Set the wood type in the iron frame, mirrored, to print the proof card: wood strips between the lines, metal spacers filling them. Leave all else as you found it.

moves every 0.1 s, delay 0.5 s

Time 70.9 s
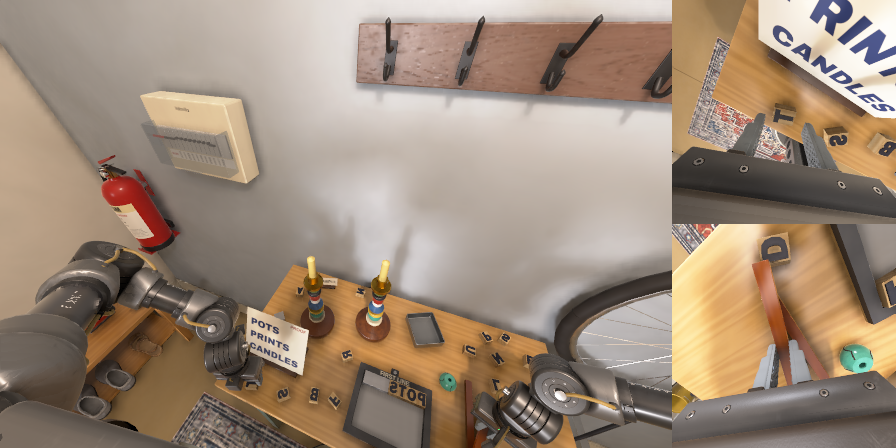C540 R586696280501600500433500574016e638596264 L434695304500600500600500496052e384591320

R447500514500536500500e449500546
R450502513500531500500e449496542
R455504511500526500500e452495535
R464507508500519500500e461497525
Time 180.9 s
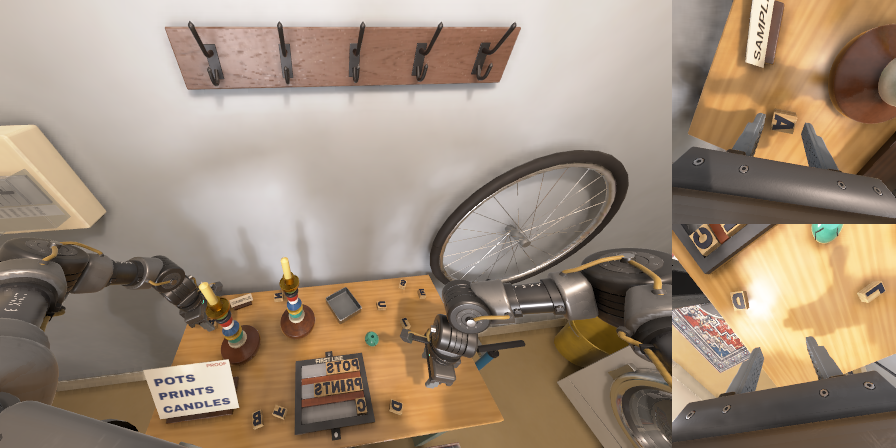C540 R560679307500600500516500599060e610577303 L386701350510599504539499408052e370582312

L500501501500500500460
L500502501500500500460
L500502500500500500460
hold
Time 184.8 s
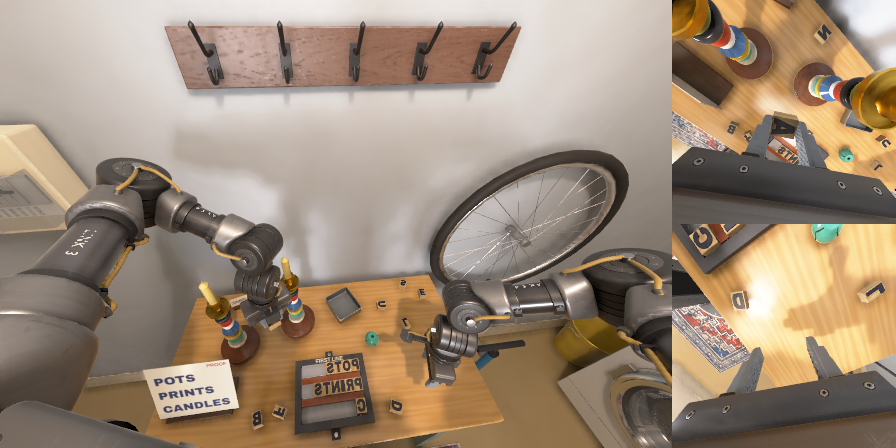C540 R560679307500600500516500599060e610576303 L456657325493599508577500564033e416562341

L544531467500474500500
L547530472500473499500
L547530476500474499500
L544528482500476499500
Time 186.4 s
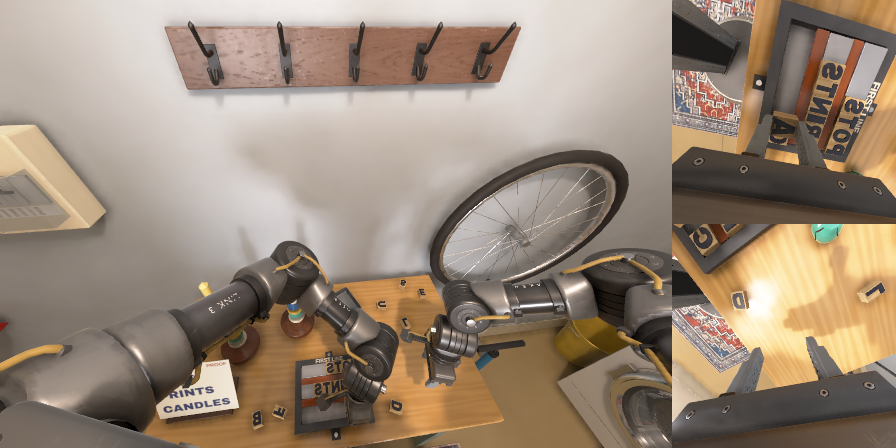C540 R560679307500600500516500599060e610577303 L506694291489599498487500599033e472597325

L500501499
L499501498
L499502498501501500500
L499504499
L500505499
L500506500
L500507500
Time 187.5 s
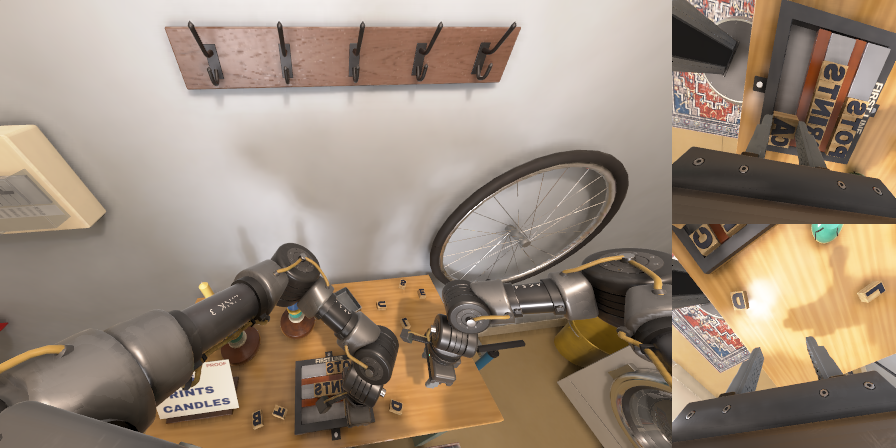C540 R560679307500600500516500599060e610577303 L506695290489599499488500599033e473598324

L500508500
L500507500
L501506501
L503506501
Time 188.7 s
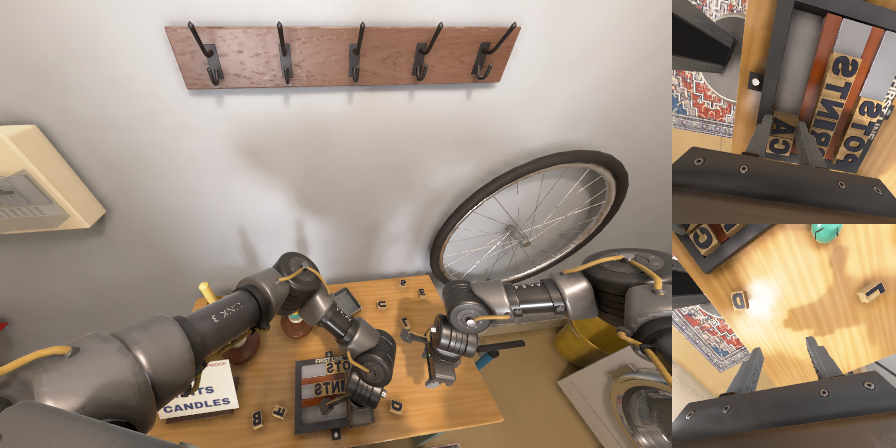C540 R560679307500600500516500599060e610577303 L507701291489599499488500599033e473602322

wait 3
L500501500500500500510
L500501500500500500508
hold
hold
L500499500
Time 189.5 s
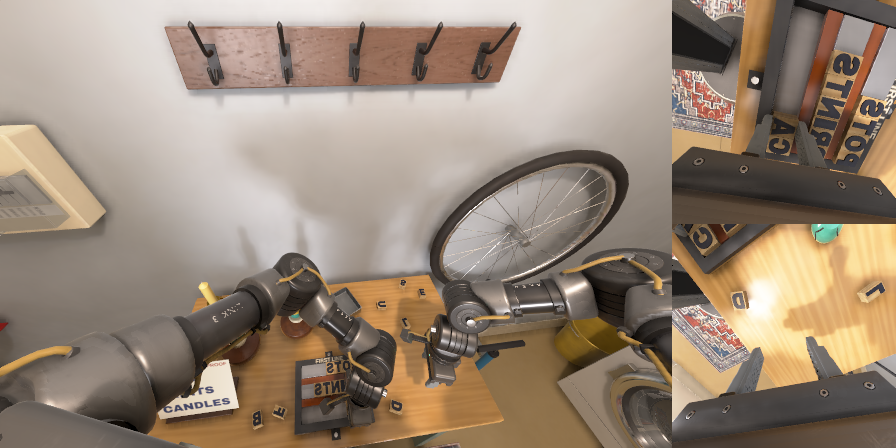C540 R560679307500600500516500599060e610577303 L507702291489599499488500599033e473602322

L500493500
L497483503499498499500
L489471511500495499500
L480461521500491499527
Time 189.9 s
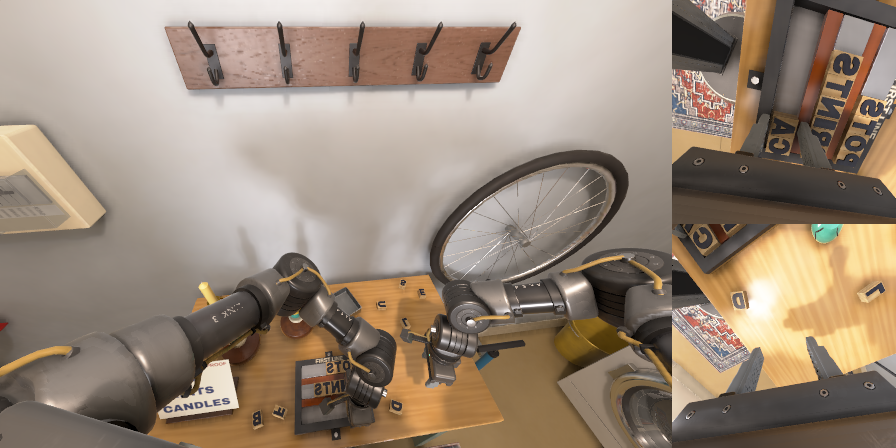C540 R560679307500600500516500599060e610577303 L507702291489599499488500599041e473602322

L472456528500487498500e463463531
L467455531500484498500e461451532
L463456532500482498500e456447529
L460459532500481498500e448451524
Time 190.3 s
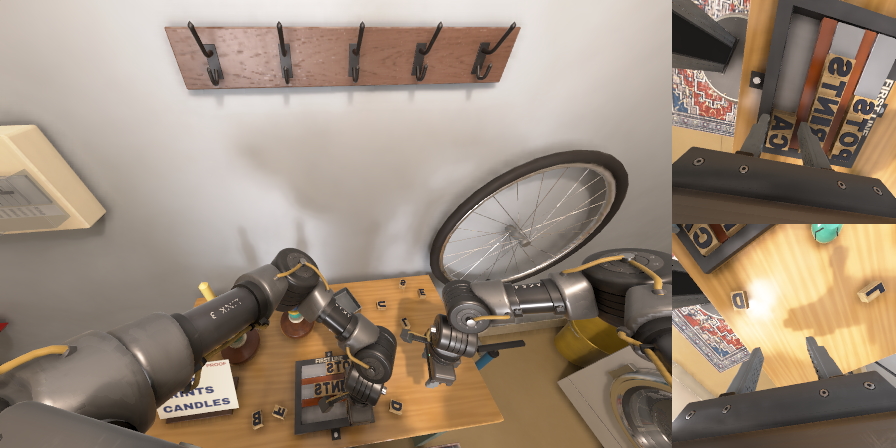C540 R560679307500600500516500599060e610577303 L505695292490599498485500599041e470598326

L458463532501480498500
L456466531501479498500
L453470531501478498500
L451475531501477498500
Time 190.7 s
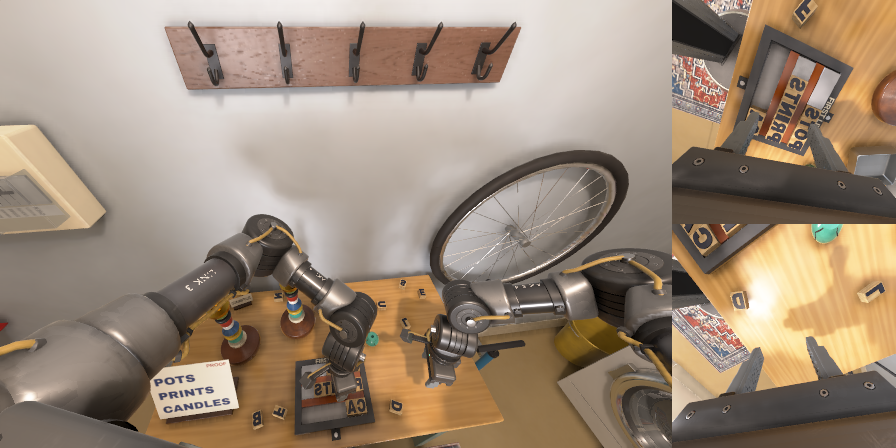C540 R560679307500600500516500599060e610577303 L494677304493600498465500594068e455581337

L450480531502477498500
L449484532503476498500e432476487
L449490532503475498500
L450496534503474498500
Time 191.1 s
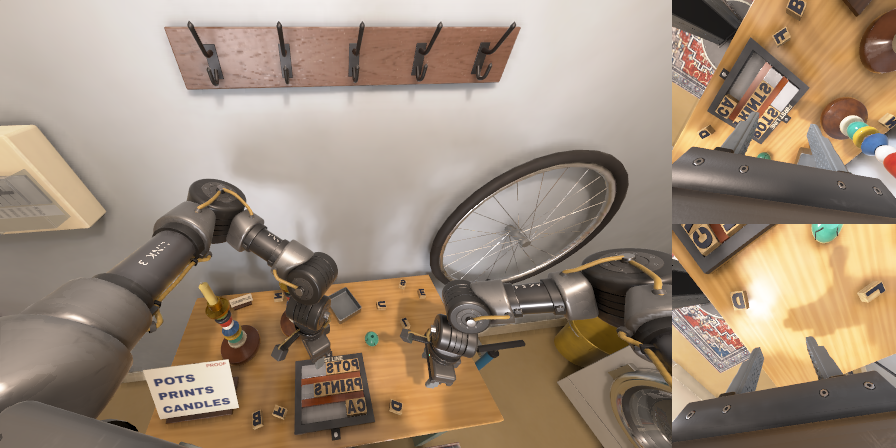C540 R560679307500600500516500599060e610577303 L476662316497600498440500580068e430567342

L453504537503473499500
L458512540503474499500
L465522545503475499500
L474530548503477499500
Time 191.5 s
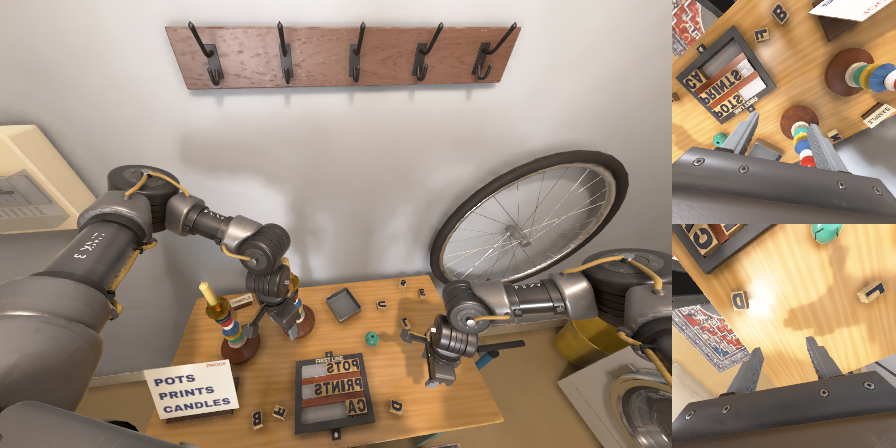C540 R560679307500600500516500599060e610577303 L456656329501600501417500556068e402560337

L484539550503479500500
L493545549503482500500
L501550547503485500500
L506550544503488500500
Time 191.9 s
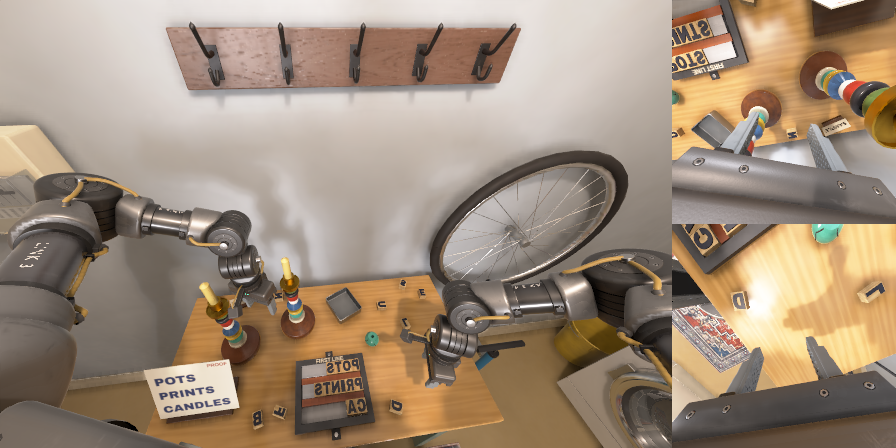C540 R560679307500600500516500599060e610577303 L439659345502600505403501523068e386562330

L509547537502491501500
L510540529502493501500
L509533519501496500500
L507525512501498500500e522514503
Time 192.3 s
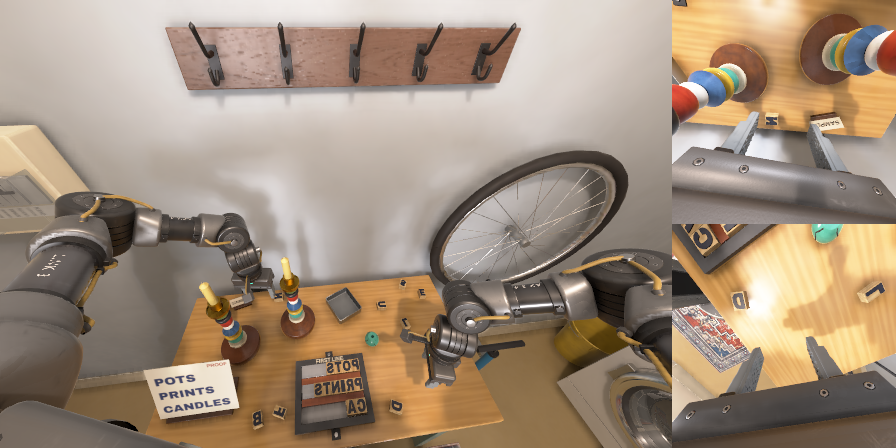C540 R560679307500600500516500599060e610577303 L434676364501600508400501497068e391573331

L505518506501499500500
L503511503
L502507501
L501504501
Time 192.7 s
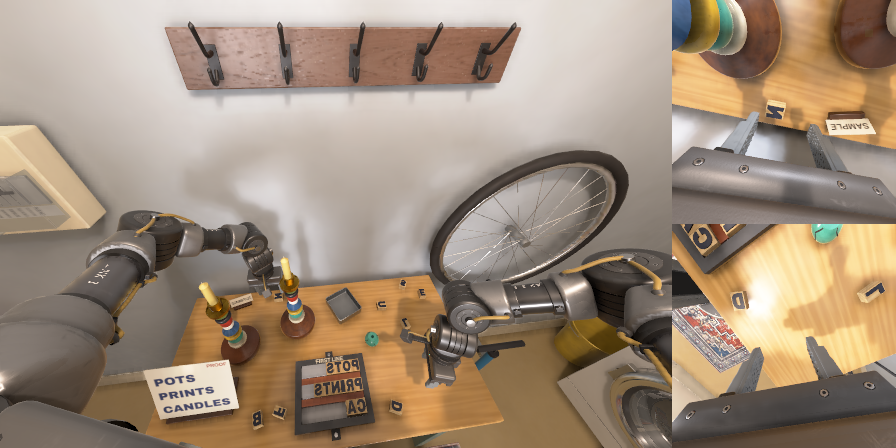C540 R560680307500600500516500599060e610577303 L437692376499600510401501486068e405585333

hold
hold
L500507500
L499512500
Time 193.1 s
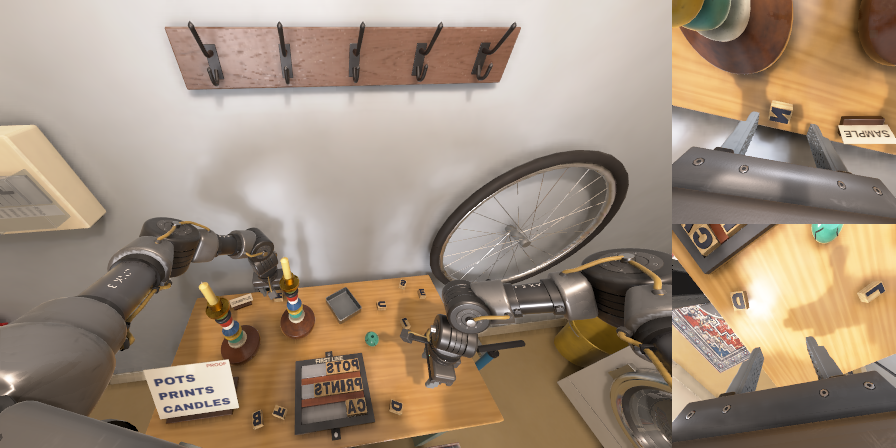C540 R560679307500600500516500599060e610577303 L438696378499599510401501485068e410588334

L499515500
L499514500
L500512500
L500508500500500501500
L500504501
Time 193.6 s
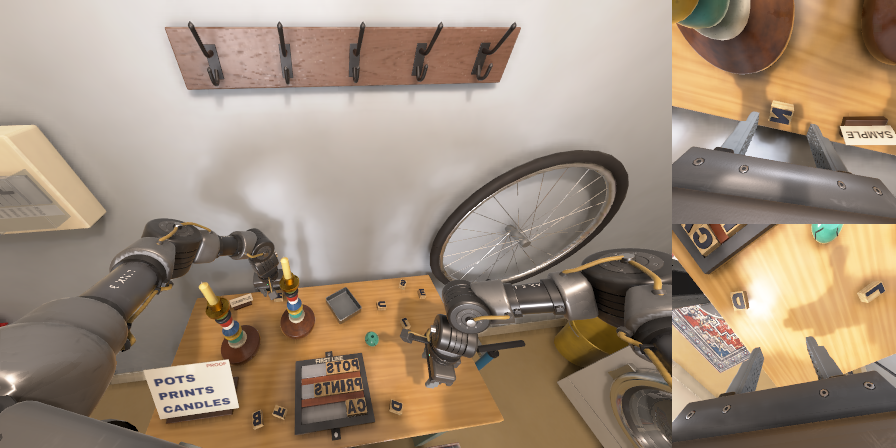C540 R560679307500600500516500599060e610577303 L438698378499599510401501485068e411590334

hold
hold
L500501499500500500460
L500501500500500500460
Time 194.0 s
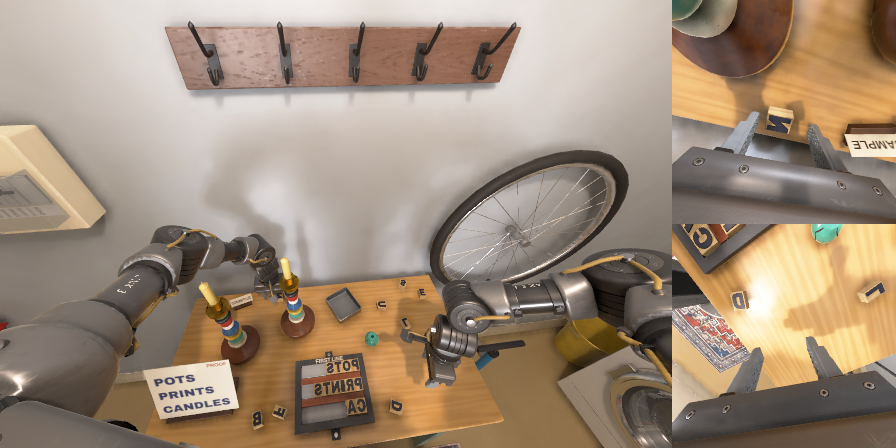C540 R560679307500600500516500599060e610577303 L438703378499599510401501485068e413593333

L500501500500500500460
L500501500500500500460
L500501500500500500464
hold
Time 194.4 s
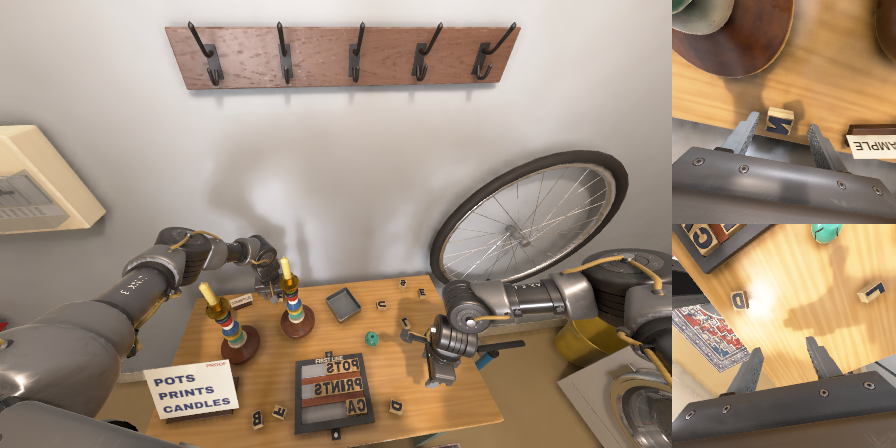C540 R560679307500600500516500599060e610577303 L437703378498599510401500485068e414593333

hold
hold
L500491499
L500479497500501499500
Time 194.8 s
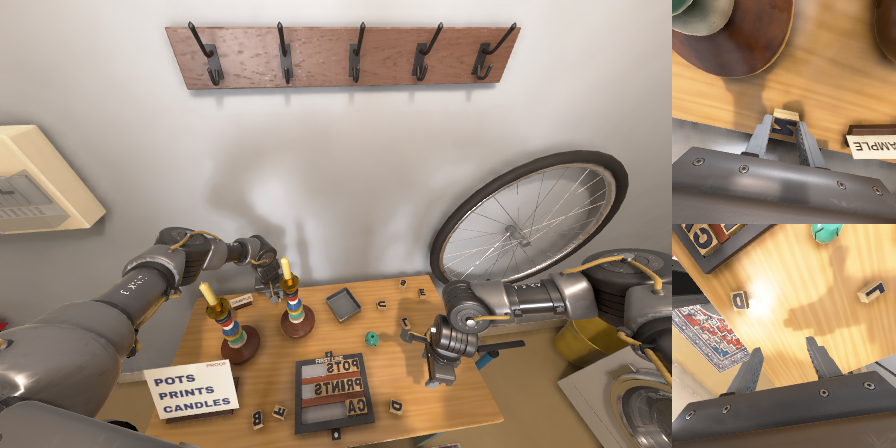C540 R560679307500600500516500599060e610577303 L437703378498599510401500485033e414593333

L498462488500504499500e468465504
L495450477499507500500e459456501
L493444466499511500500e454453496
L493444459498514500500e455457491
L495447455498517500500e461460489
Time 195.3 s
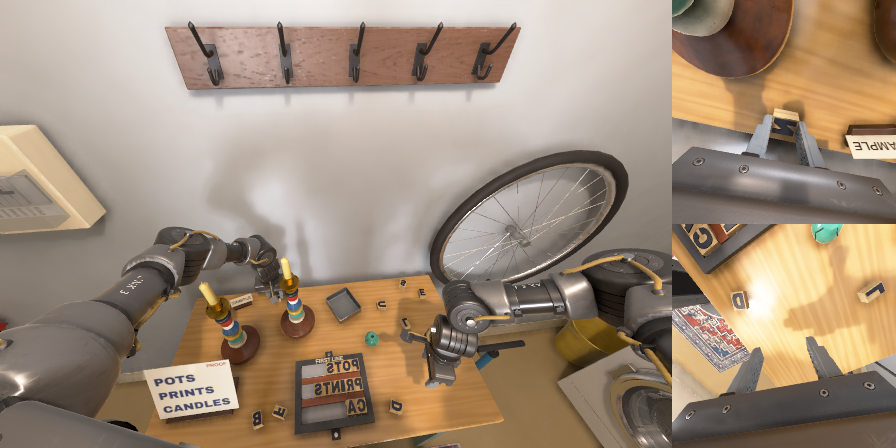C540 R560679307500600500516500599060e610577303 L437701378498599510401500485033e411590333

L498450455497520500500e468463489
L502454455497524500500e475466490
L505458455497527501500
L511463456497530501500
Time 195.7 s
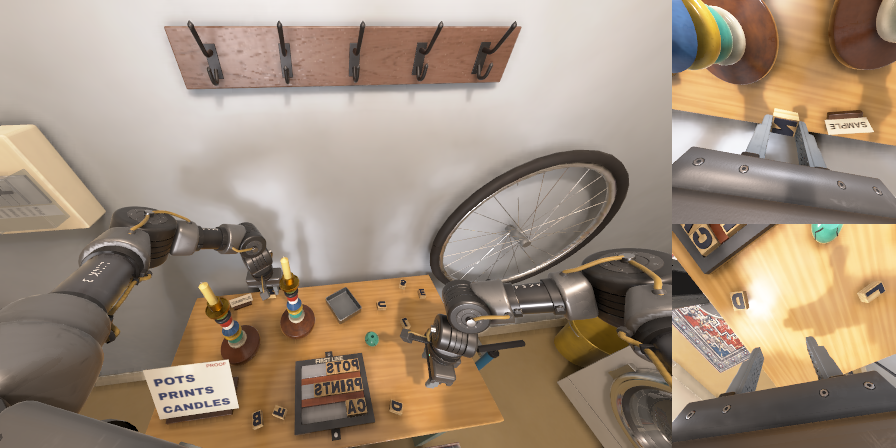C540 R560679307500600500516500599060e610577303 L436681368500599510400500497033e394574332

L517468458497532502500
L523476458497534502500
L529483459497535502500
L536490458497534502500e541488521
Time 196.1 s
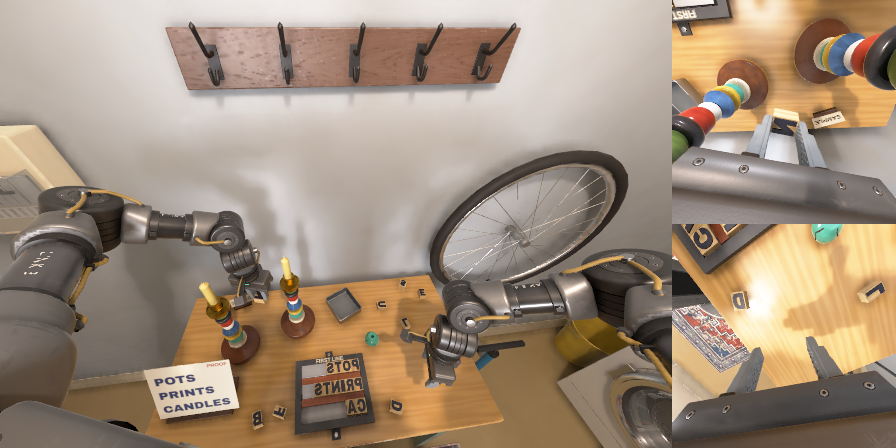C540 R560679307500600500516500599060e610577303 L436661351503600508403501525033e383561328

L539496458498530502500
L538502461499525502500
L533507466499519501500
L526509474499514501500
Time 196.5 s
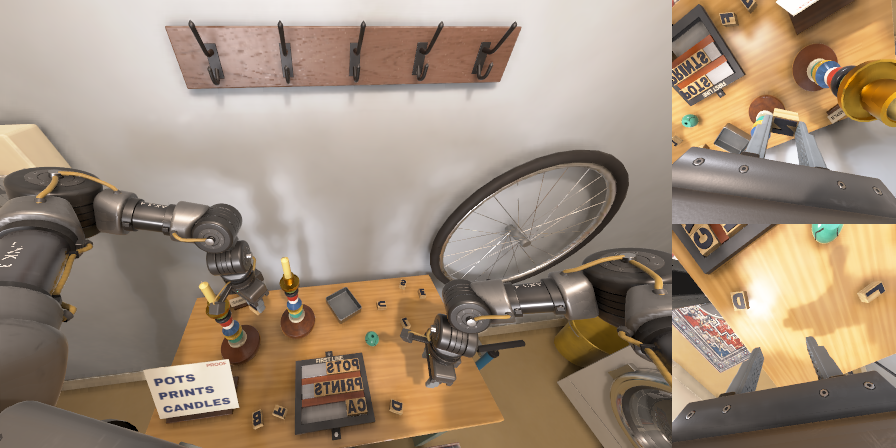C540 R560679307500600500516500599060e610576303 L443649334503600504423500564033e388555331

L519510481499509500500
L511509488499505500500
L506508493500503500500
L503506497
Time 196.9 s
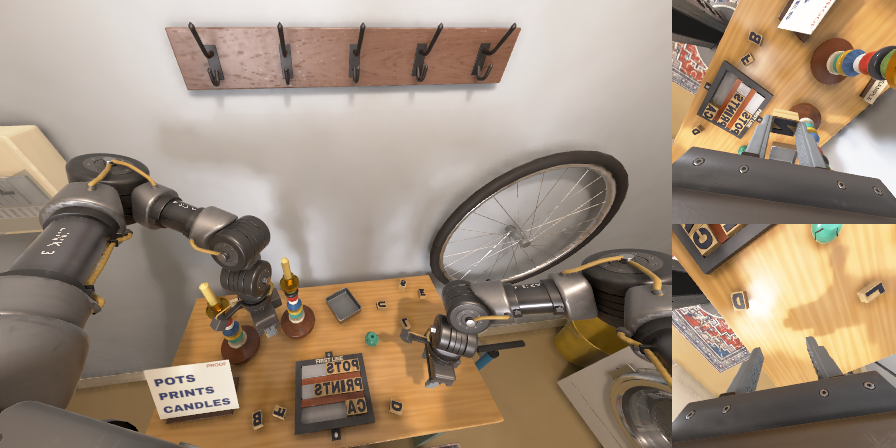C540 R560680307500600500516500599060e610577303 L457648318501600501454500589033e408556339

L502504499
hold
hold
hold
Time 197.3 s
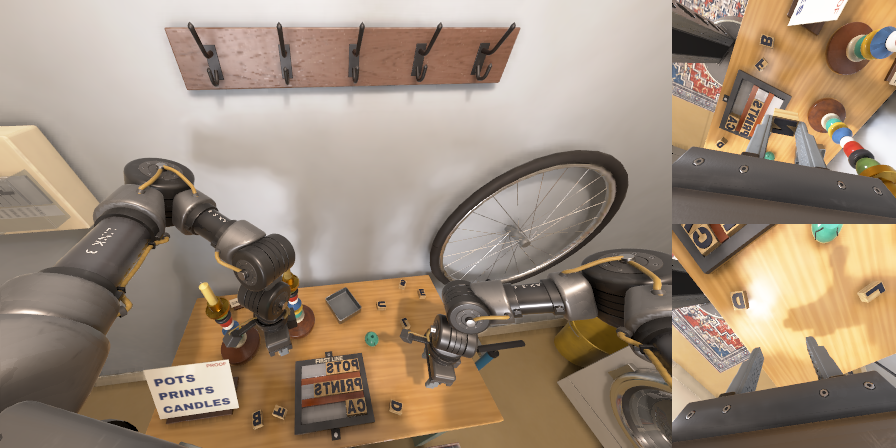C540 R560680307500600500516500599060e610577303 L464651311500600500464500593033e418560341

L499501500 B500500504
B499500514
B497500530
R498501500 B495500545
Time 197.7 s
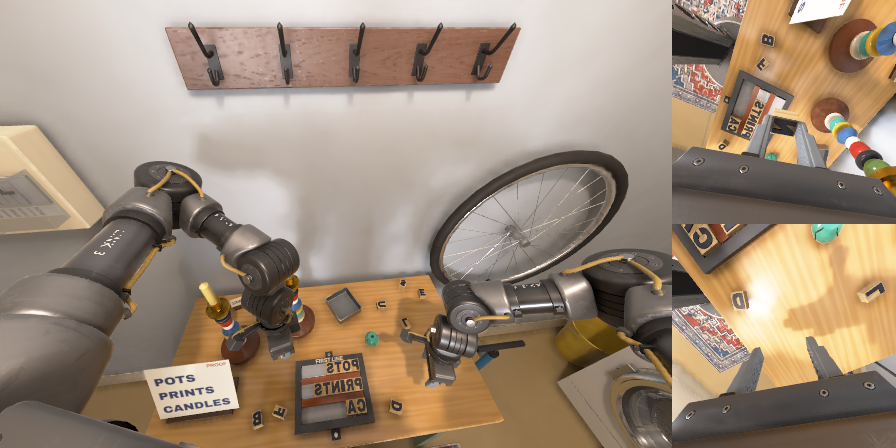C540 R560680307500600500516500599060e610577303 L465652311500600500465500594033e419561341

L497501499 B494500558
R497500500 B494500566
B494500572
B493500573
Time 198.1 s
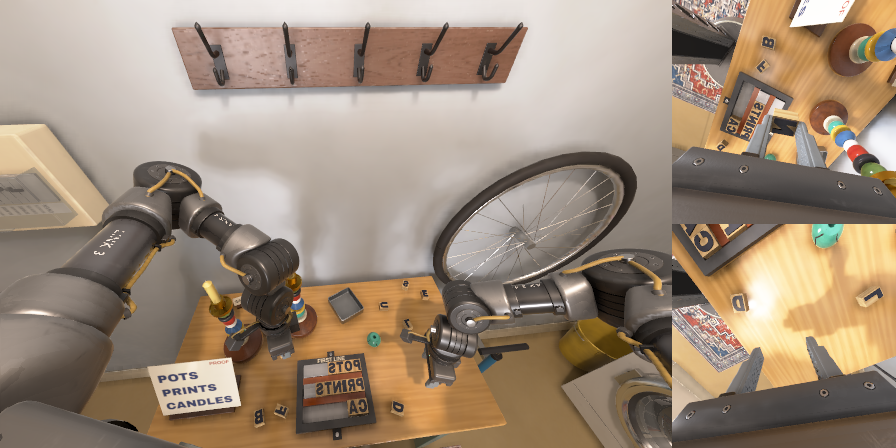C540 R559680307500600500516500599060e609577303 L465652311500600500465500594033e418561341

B493500569
B494500561
B495500551
B496500539
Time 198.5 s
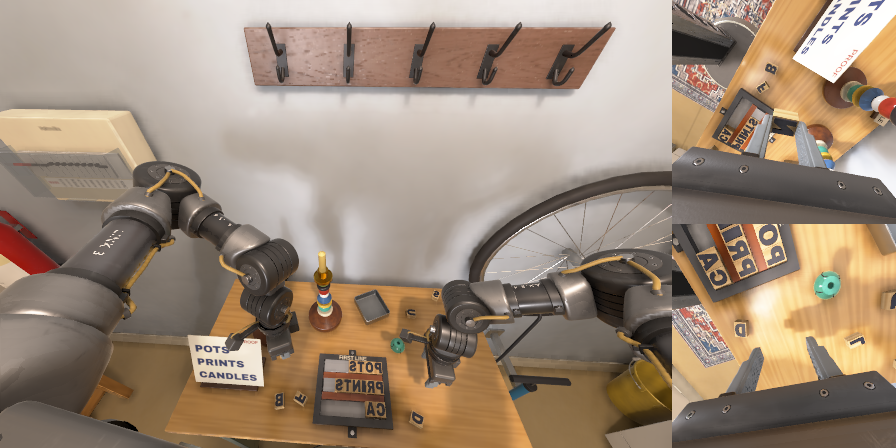C540 R560679307500600500516500599060e610577303 L465652311500600500465500594033e419561341

B498500524
R502502500 L502501501 B502500508
B512500501
R502502500 B527500501
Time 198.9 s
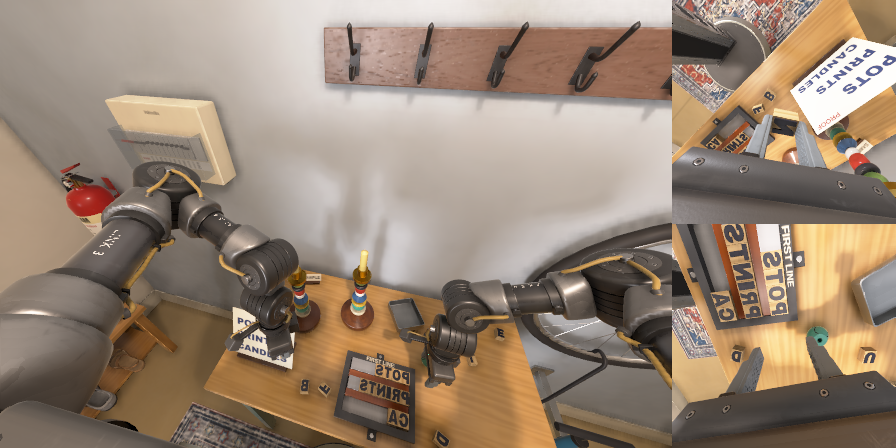C540 R560679307501600500516500599060e610577303 L465652311500600500465500594033e419561342

B538500502
B540500501
B531500501
B516500501
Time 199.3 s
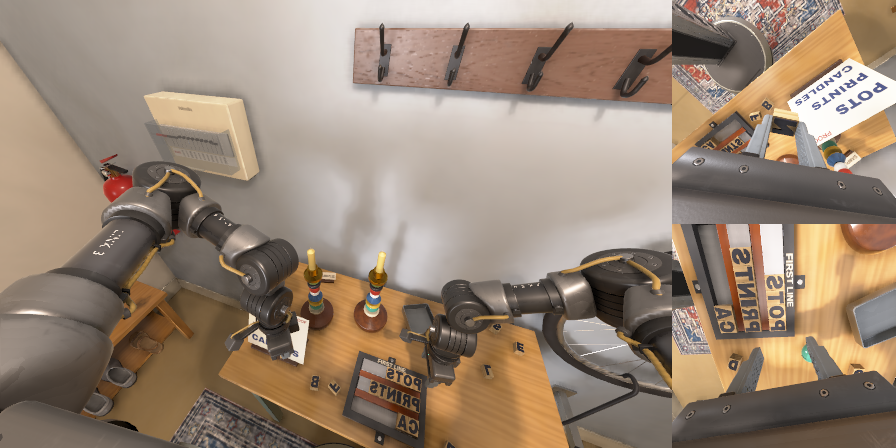C540 R560679308501600500516500599060e610577304 L465652312500600500465500594033e419561343

hold
hold
hold
hold
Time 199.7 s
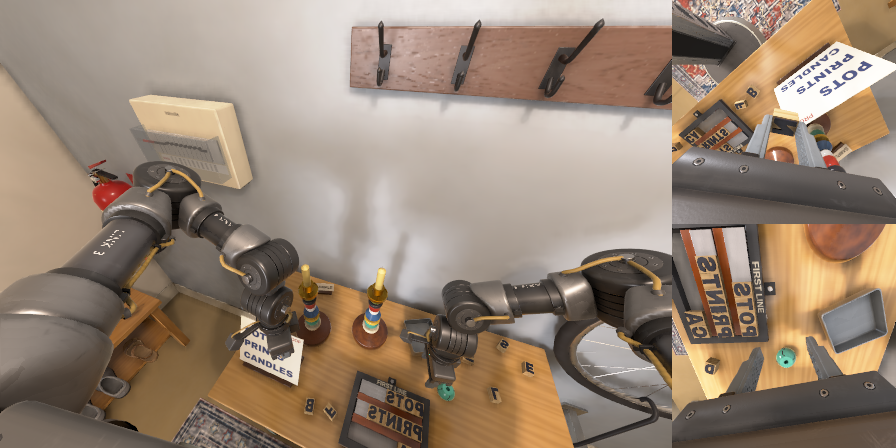C541 R558680305500600499516501599060e607576299 L463653309500600499465501594033e415560337

hold
hold
hold
hold
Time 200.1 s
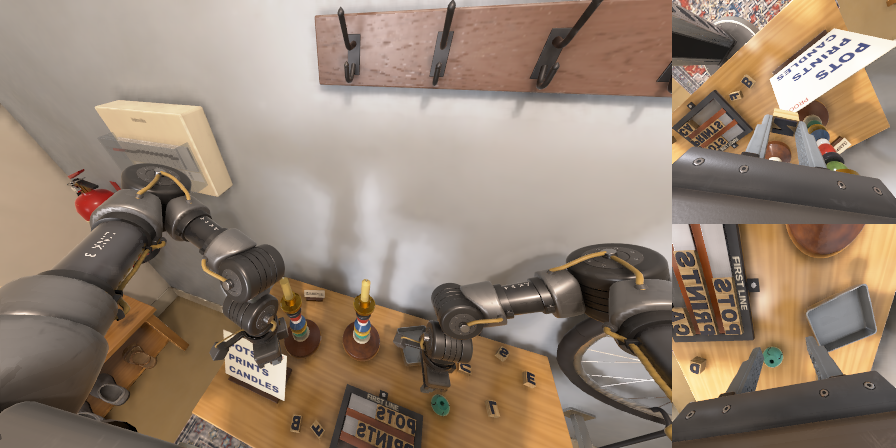C542 R549680299499600500515500599060e593576296 L455651303500600499464501593033e402561331

hold
hold
R504501497 L512504492501502500500e517495503
L514510485501505499500e533495504
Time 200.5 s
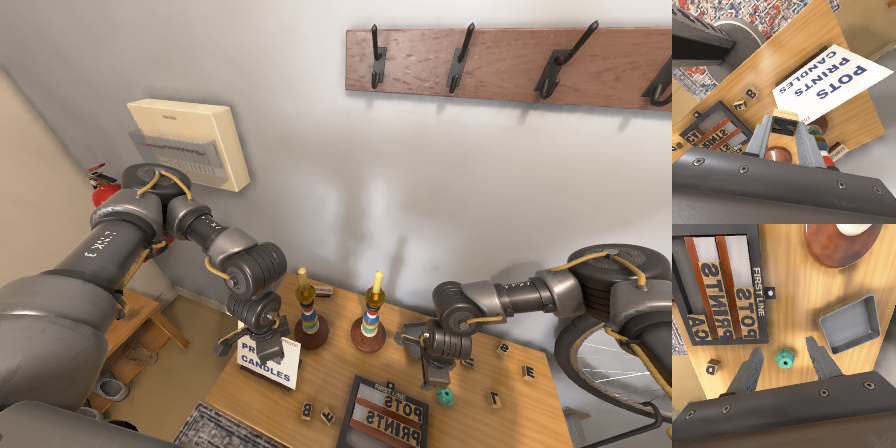C540 R557678307501600501515499599060e607577306 L462652310501600501465499594033e415561343

L520519478501509498500
R485496497 L526526471501513497500
L534531463501515496500
L544530462501516497500
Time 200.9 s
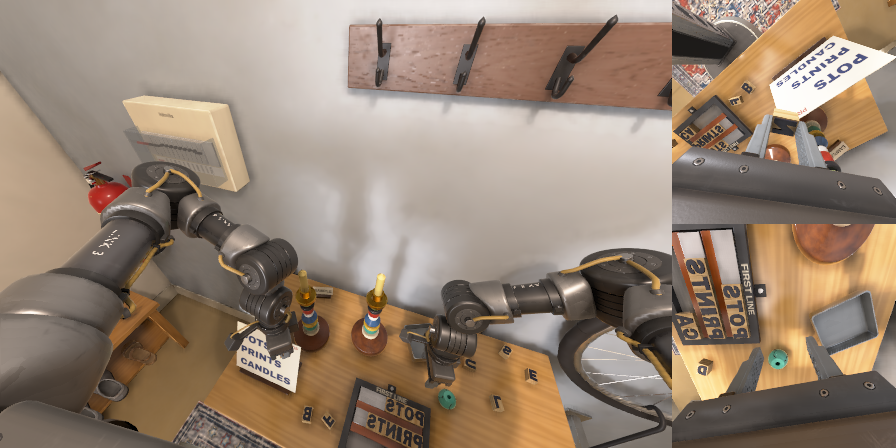C541 R557680306500600499516501599060e604576301 L463653309500600500466500594033e413560340

R499500497 L554530463500517498500
R504502499 L560530465500518498500e576525477
L558530467500518497500e568522473
L553529468500518497500e559525470
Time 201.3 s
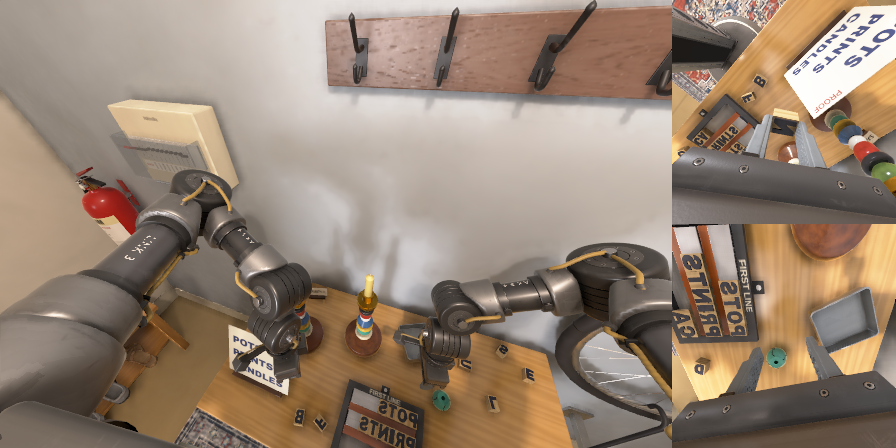C541 R551679303500600500515500599060e597576301 L472661298502600501481500598033e429569338

L548530466500517497500e553529466
L544528465500516496500e547528464
L541528468500514497500e539528464
L536526474500511498500e528530466
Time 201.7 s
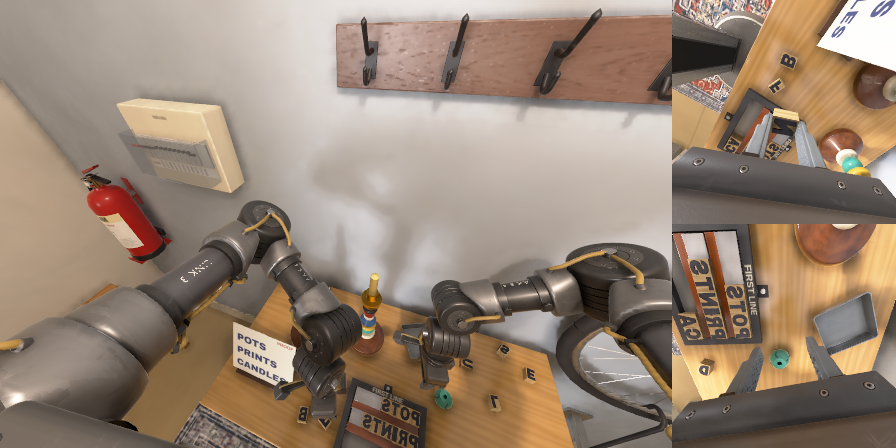C541 R551679304500600500516500599060e596576302 L494673285505600500504500600033e454582331

R501502499 L528525482500508499500e520526471
L518522489500506499500e514521476
L508517495e510514483
L501512497e508510487
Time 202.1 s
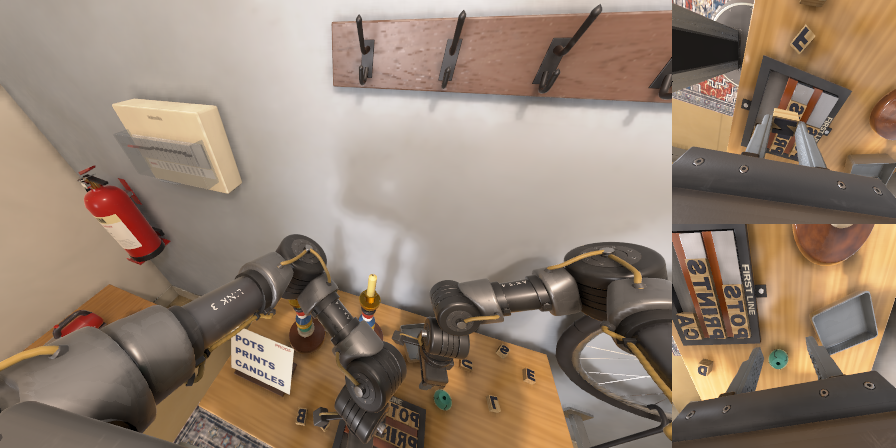C541 R551679304500600500516500599060e597576303 L515684272508600497527500596033e471595319

L497507498e509504491
L498504498
hold
hold
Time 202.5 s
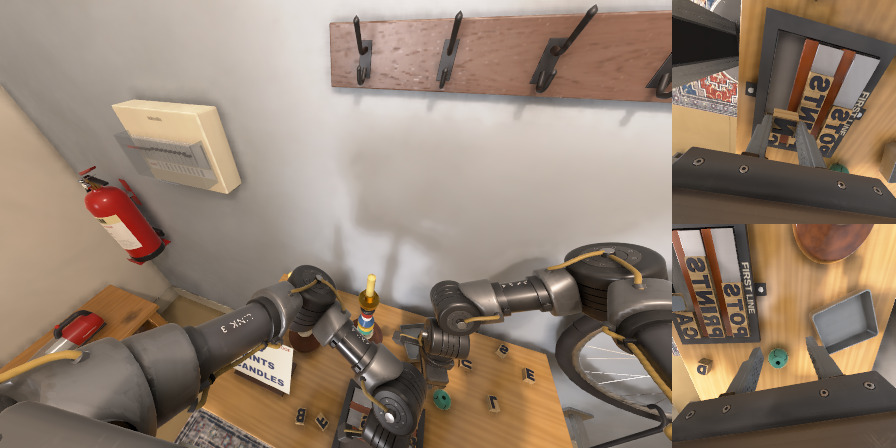C541 R551680304500600500516500599060e595576302 L522692266509600496535501594033e471605310

L498501500
hold
hold
hold
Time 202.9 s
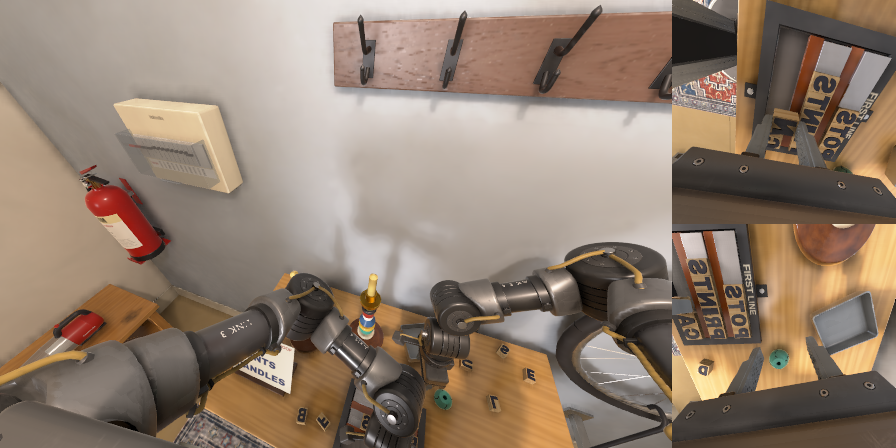C541 R551679304500600500516500599060e596576302 L523694266509600496535500594033e471607310

L498501499
L497501499
L496501498
hold
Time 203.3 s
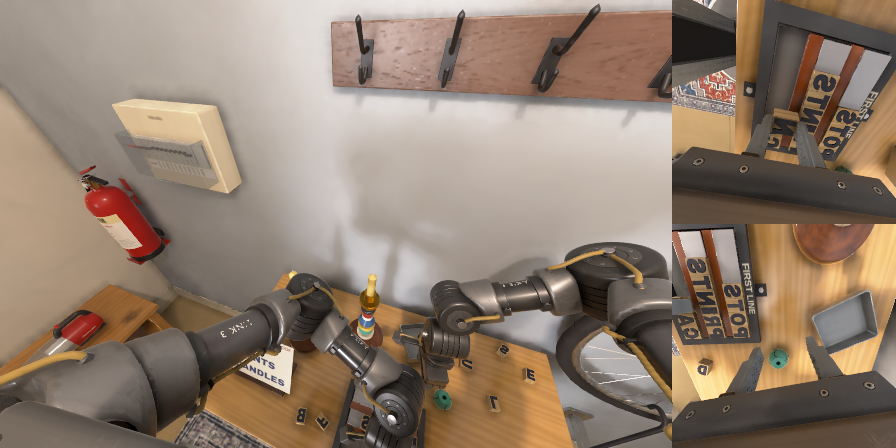C541 R551679304500600500516500599060e596576302 L523694266509600496535500594033e471607310

hold
hold
hold
L498501501
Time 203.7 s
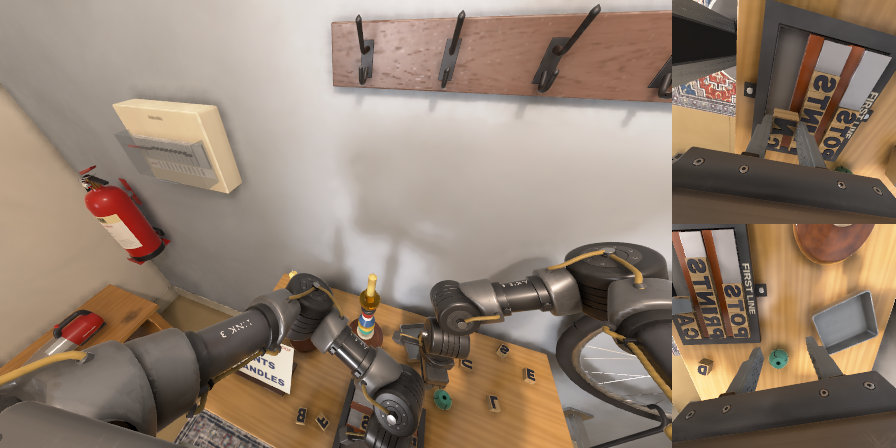C541 R551679304500600500516500599060e596576302 L523694266509600496535500594033e471607310

L498501503
L498502504501501499500
L498503502
L498504501501500500500
L498506500
